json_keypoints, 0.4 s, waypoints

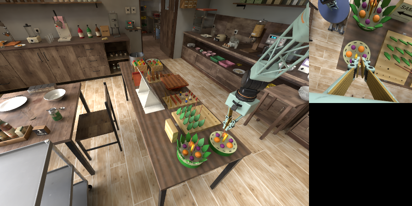R 747 194 153, 0 0 -100, 43 90 0, 5. Base. Camera 48 261 788, 62 45 -64, 59 -80 0
{"arm": {"points": [746.5, 194.0, 272.6, 741.6, 183.2, 152.6, 752.3, 205.7, 152.7]}, "base": [0.0, 0.0, 0.000]}

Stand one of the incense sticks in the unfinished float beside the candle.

{"arm": {"points": [746.3, 193.8, 263.2, 741.2, 182.6, 143.2, 752.4, 206.0, 143.3]}, "base": [-0.1, 0.1, 0.000]}
